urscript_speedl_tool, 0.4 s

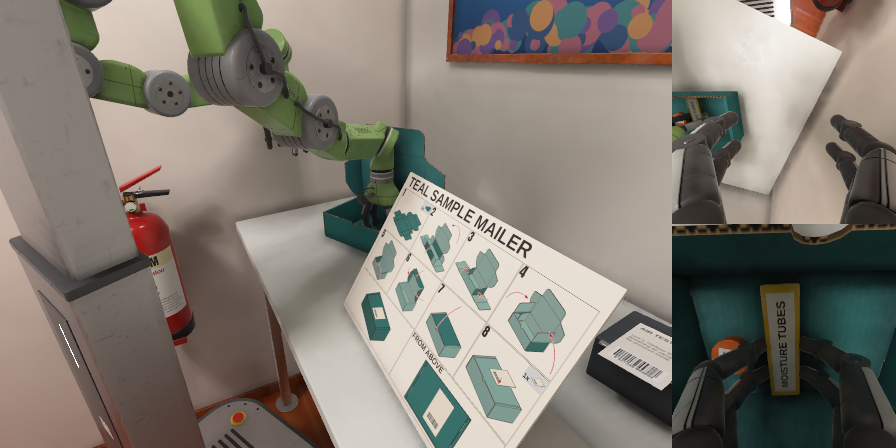R 98 473 950, 0 100 0, -71 0 71, 31, tips 19 -24 145, 18 23 145, -18 23 145, -18 -23 146. L -156 251 1088, 1 100 1, -68 0 73, 103, tips 18 60 147, 18 -59 147, -18 -60 147, -18 60 147. Base. Camera 490, -3 42 91, 100 7 0

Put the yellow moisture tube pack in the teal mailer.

speedl(in_tool([0.000, 0.000, 0.000, 0.00, 0.00, 0.00]), a=5) # right
rq_move(175) # right
set_thumb([0.000, -0.036, 0.009]) # right
set_index([0.000, 0.052, 0.013]) # right
set_middle([0.000, 0.050, 0.016]) # right
set_ring([0.000, -0.057, 0.014]) # right
speedl(in_tool([0.000, 0.000, 0.000, 0.00, 0.00, 0.00]), a=5) # left
rq_move(46) # left
set_thumb([0.000, 0.000, 0.000]) # left
set_index([0.000, 0.000, 0.000]) # left
set_middle([0.000, 0.000, 0.000]) # left
set_ring([0.000, 0.000, 0.000]) # left
set_base([0.000, 0.000, 0.000])
